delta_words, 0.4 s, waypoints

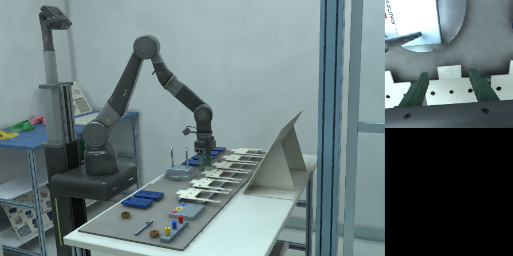R 32 532 1701, -1 100 0, 42 0 91, 64. Base. Camera 585, -1 21 98, 100 4 0

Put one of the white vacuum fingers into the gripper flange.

R down 21 away 1 tipaway 0 close 40 B500500500
